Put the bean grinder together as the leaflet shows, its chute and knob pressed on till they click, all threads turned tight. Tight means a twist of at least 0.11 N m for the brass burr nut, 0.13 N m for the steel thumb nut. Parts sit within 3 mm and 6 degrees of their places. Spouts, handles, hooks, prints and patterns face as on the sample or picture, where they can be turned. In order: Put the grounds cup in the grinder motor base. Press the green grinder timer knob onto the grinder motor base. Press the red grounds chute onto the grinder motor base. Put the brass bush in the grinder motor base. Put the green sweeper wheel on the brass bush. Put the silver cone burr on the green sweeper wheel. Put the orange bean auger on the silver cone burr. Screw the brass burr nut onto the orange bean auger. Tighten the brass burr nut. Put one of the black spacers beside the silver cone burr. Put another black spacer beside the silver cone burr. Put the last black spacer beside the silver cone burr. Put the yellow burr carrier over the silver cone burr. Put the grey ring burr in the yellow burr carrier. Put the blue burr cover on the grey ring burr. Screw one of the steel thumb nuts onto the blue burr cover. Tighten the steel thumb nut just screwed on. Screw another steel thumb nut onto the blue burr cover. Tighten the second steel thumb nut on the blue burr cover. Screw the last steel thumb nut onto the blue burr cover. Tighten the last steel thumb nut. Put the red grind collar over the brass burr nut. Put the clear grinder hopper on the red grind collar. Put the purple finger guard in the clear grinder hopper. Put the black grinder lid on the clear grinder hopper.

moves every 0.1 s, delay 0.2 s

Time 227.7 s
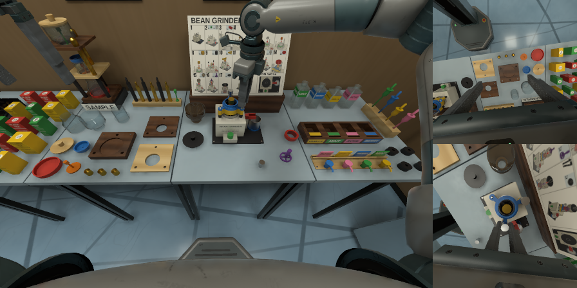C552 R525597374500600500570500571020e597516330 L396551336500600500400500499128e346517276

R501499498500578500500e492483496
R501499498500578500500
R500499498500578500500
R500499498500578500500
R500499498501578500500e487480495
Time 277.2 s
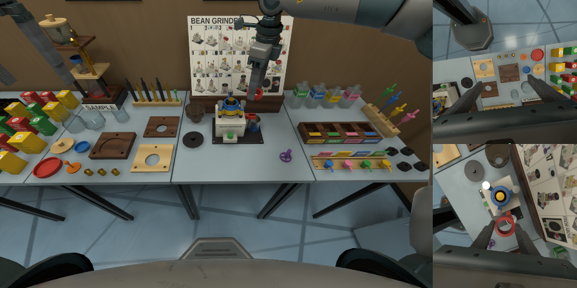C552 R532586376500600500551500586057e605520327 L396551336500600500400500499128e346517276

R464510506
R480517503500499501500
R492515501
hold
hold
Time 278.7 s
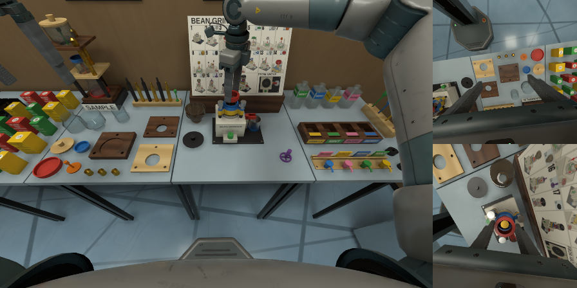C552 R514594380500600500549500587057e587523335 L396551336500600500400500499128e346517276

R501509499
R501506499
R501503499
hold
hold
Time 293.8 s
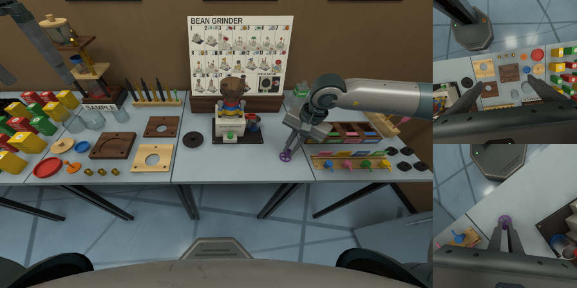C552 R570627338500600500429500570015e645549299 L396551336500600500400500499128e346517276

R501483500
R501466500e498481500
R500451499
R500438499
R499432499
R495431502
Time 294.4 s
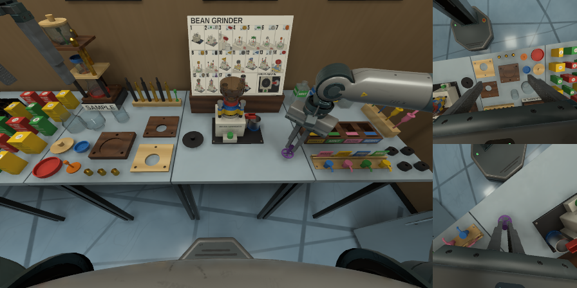C552 R570616338499600500429499570015e645542298 L396551336500600500400500499128e346516276

R489433507e486467511
R479439514499499500500
R469445521499498500500
R460454528500497499500
R454461533500496499500
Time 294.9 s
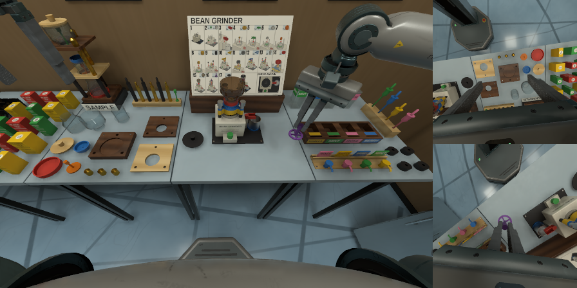C552 R567592340499600500429499570015e642532300 L396551336500600500400500499128e346517276

R450467535500496500500e449476539
R449469536500496500500
R449469536501496500500
R450469536501495500500
R450469536501495501500
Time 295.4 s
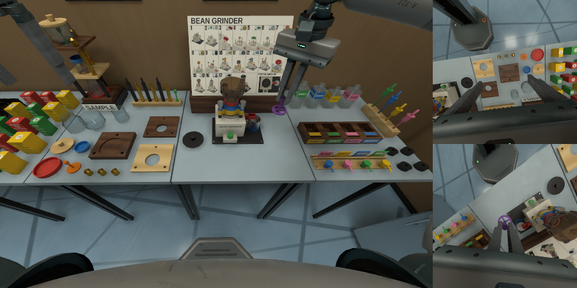C552 R549576353500600499426501567015e624521315 L396551336500600500400500499128e346517276

R450470536501496501500
R449471536501496501500
R450474535501496500500e436485521
R455486532e442491518
R462500527501498500500e452498515
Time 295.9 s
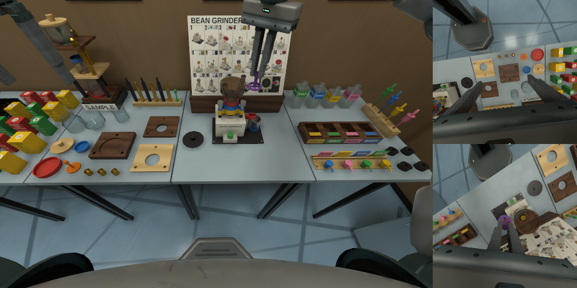C552 R529564369500600499422500562015e601514327 L396551336500600500400500499128e346516276

R475513518
R487518510
R496514504
hold
R501502499
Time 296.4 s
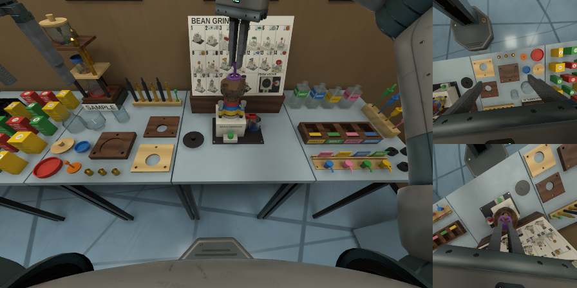C552 R514564379500600499420501560015e584513333 L396552336500600500400500499128e347517276

hold
hold
hold
hold
hold
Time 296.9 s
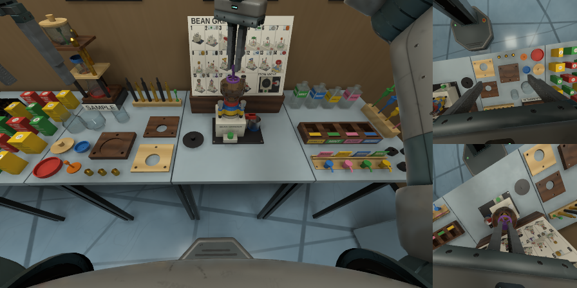C552 R514566379500600500420500560015e584514333 L396551336500600500400500499128e346517276

R502499498
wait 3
R502505499
R502512499
R502520499
R502524499
R502526499
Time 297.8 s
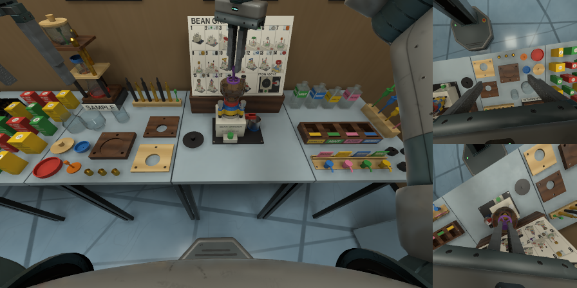C552 R514567379500600500420500560015e585515333 L396551336500600500400500499128e346517276

R501526499
R500525499
R501523499
R501518499
R501515499
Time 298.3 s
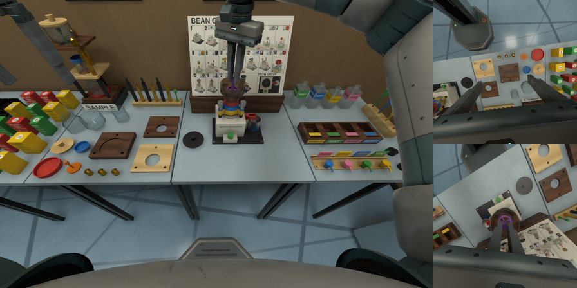C552 R514578379500600500420500560015e586521335 L396551336500600500400500499128e346517276

R501512498
R501509499
R501506499
hold
hold
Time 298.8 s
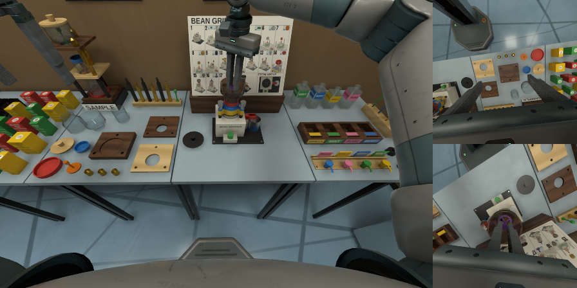C552 R514584379500600500420500560015e587524335 L396551336500600500400500499128e346517276

hold
R501500499500500500508
hold
hold
hold
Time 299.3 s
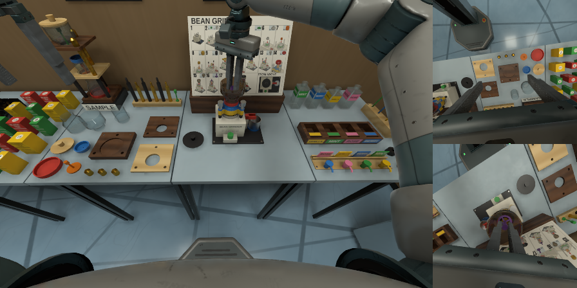C552 R514585380500600500420500560023e587525336 L396551336500600500400500499128e346517276

R501495498
R501488498
R497476497
R491464494
R479463488
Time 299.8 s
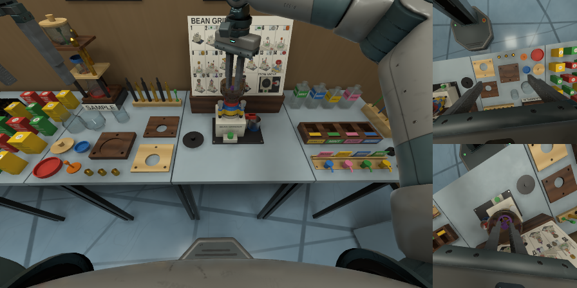C552 R514583379500600500420500560023e587524335 L396551336500600500400500499128e346517276

R464471481501499500500e472481500
R453487475e464487503
R445501472500498500500e459494505
R443511471500498500513
R442516471
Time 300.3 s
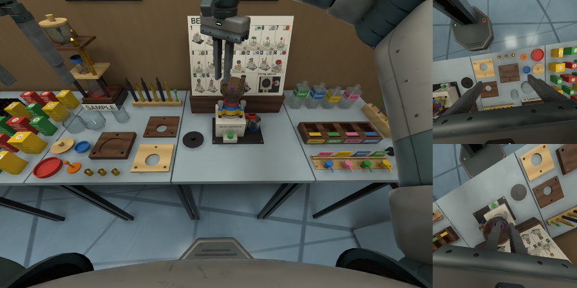C552 R502573374500600500419500559023e579517335 L396551336500600500400500499128e346517276

R445524472500498501500
R450533474
R461545479
R474555486
R485562492
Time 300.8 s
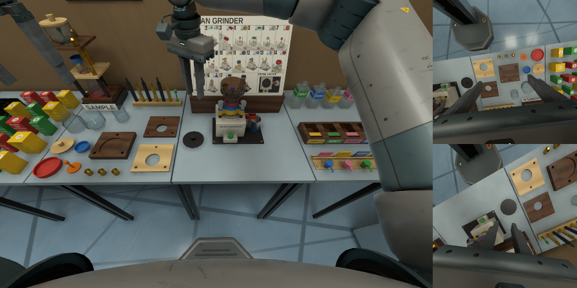C552 R478584363500600500418500557036e560521338 L396551336500600500400500499128e347516276

R494566496
R499567498
R500565498e497537506
R500557498
R501544498
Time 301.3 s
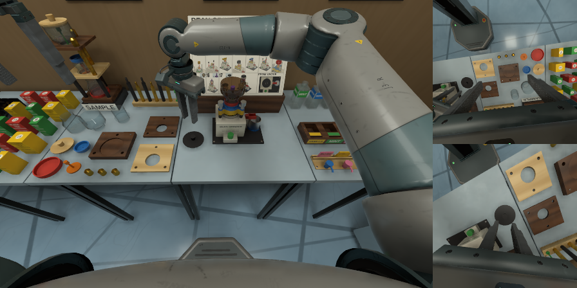C552 R474607361500600500418500557036e558533341 L397551336500600500400500499128e347516276

R501528499
R501514499
hold
hold
hold
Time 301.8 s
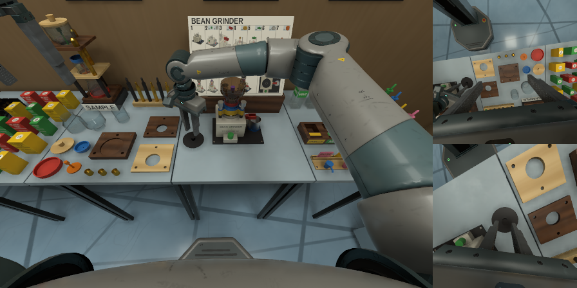C552 R474622361499600500418500557036e557542342 L396551336500600500400500499128e347517276

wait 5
R501505500
R501512500500500499500
R501521499
R501526499
R501524499
R501519499
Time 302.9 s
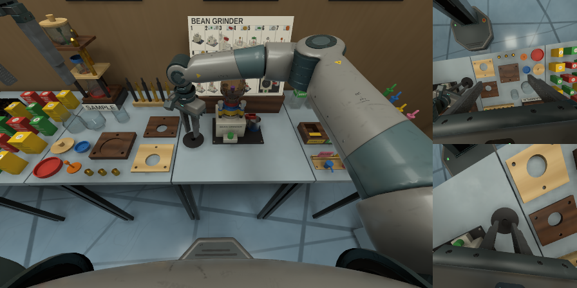C552 R474626361500600500418500557036e556544343 L396551336500600500400500499128e347517276

hold
hold
R501501499
hold
R501500499500500500480
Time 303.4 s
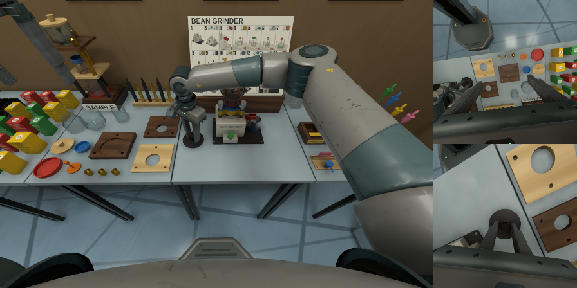C552 R474633361500600500418500557036e556549343 L397551336500600500400500499128e347516276

R501499499
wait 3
R501499499500500500495
hold
hold
R501491499
R501480499
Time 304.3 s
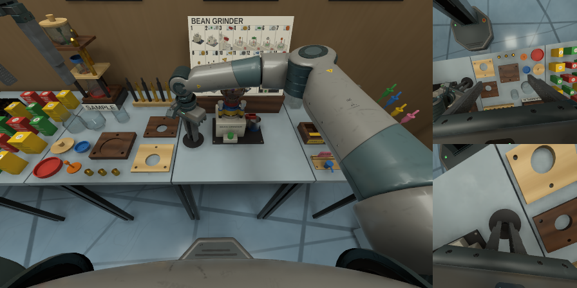C552 R474633361501600500418501557020e556549343 L396551336500600500400500499128e347517276

R501462499
R501447499
R500434499
R501429499
R500426498
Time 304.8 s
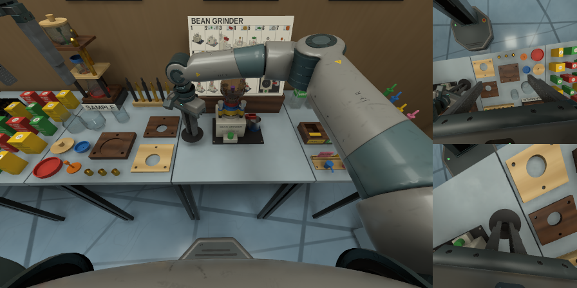C552 R474621361500600500418500557020e556543342 L397552336500600500400500499128e347517276

R501426498e498458492
R501426498e496459491
R504426500e498460490
R513430504e505464490
R526437510e514470491
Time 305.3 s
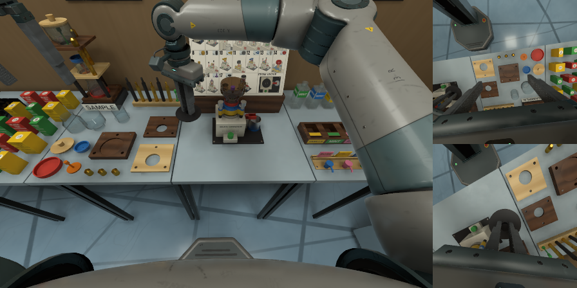C552 R474589361500600500418500557020e557523339 L396551336500600500400500499128e347516276

R541453518e527480493
R554468524e537490495
R562482528e543498496
R566489530e545502496
R566495529e543505496
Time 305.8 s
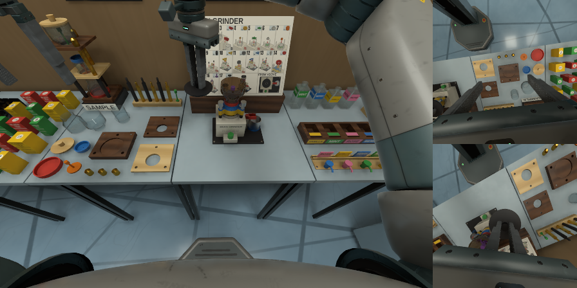C552 R490571368500600500418500557020e568515336 L397551336500600500400500499128e347516276

R562498527e538507496
R550503521e530508497
R535506515500500500500
R520506508
hold
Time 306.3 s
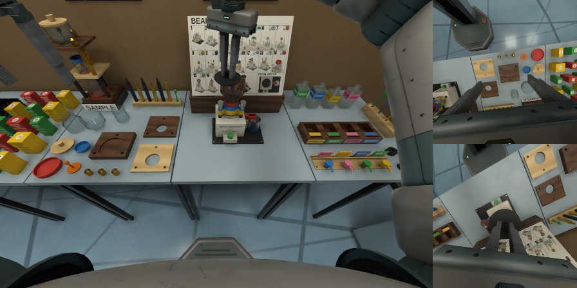C552 R511571378500600500418500557020e581517335 L396551336500600500400500499128e346517276

hold
hold
hold
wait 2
R502503499
R503507499
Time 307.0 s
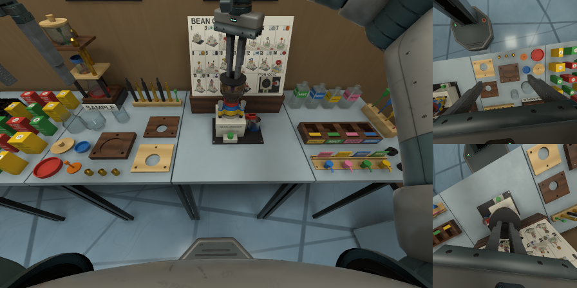C552 R514572380500600500418500557020e585518334 L396552336500600500400500499128e346517276

R503509499
R502509499
R501508499
R501507499
R501505499
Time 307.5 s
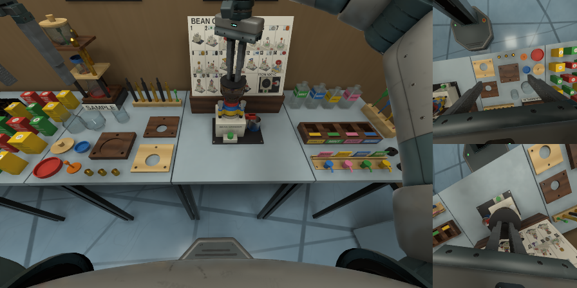C552 R514575380500600499418500557020e586520334 L396552336500600500400500499128e346517276

hold
hold
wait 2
R501500498500500501510
R501500498500500501507
hold
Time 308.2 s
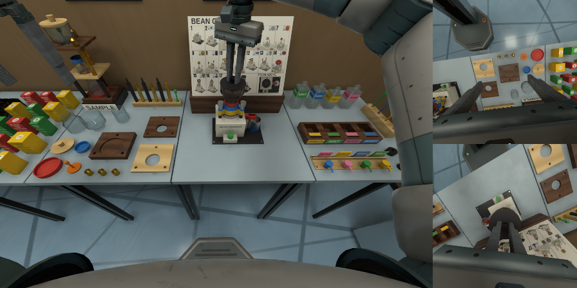C552 R514577380500600500418500557020e586521335 L396552336500600500400500499128e346517276

hold
R501497499
R501490499
R502480498
R504465493
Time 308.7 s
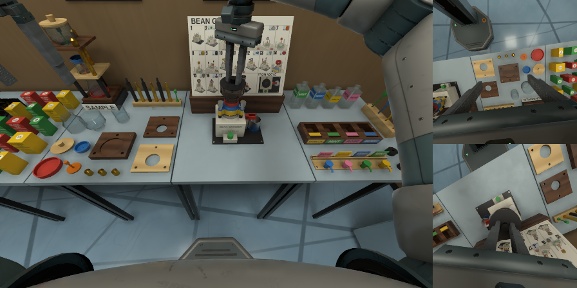C552 R514577380499600500418500557027e586521335 L396552336500600500400500499128e346517276

R509453485
R517455469
R526466455e533480481
R533481442
R536491437500500500540
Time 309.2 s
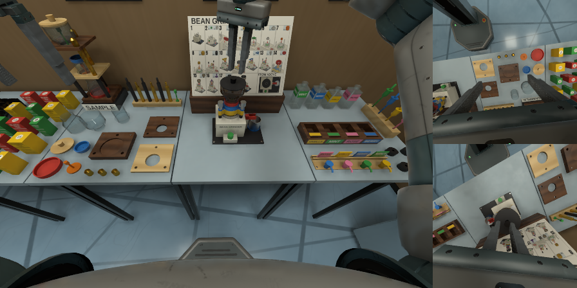C552 R516564376499600500418500557027e588514332 L396552336500600500400500499128e346517275

R537497435500500500540
R535499437499500500540
R529500447499500499523
R522500460e526498484
R513500476
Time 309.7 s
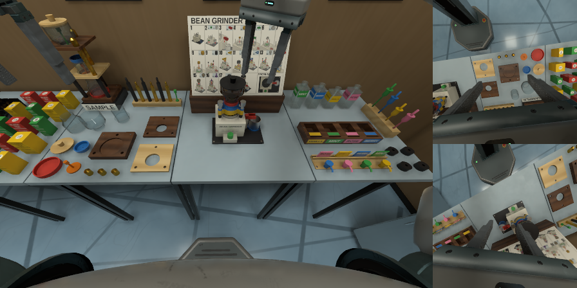C552 R529559353499600501418499557069e607511322 L396551336500600500400500499128e346517276

R507500487
hold
hold
hold
hold
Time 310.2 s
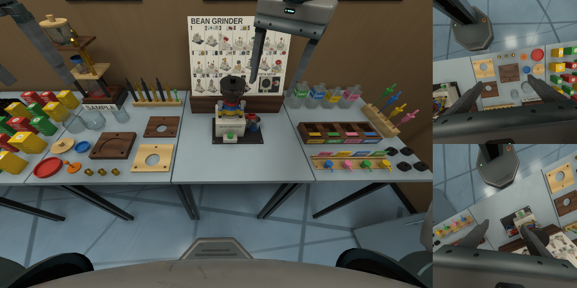C552 R535560343500600500418500557090e614510318 L396551336500600500400500499128e346517276

hold
hold
hold
hold
hold
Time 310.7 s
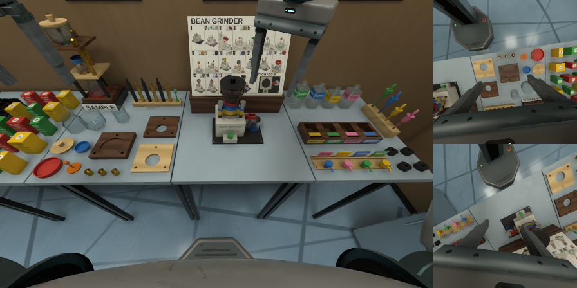C552 R535559343500600500418500557090e614510318 L396551336500600500400500499128e346517276

hold
hold
hold
hold
hold
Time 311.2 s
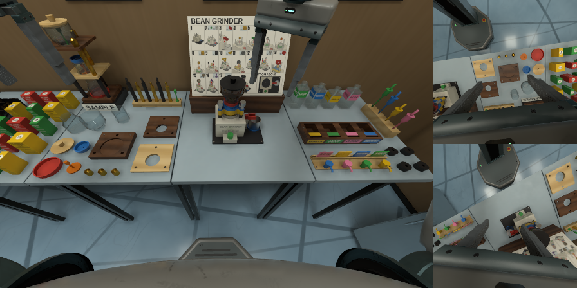C552 R535559343500600500418500557090e614510318 L396551336500600500400500499128e346517276

done
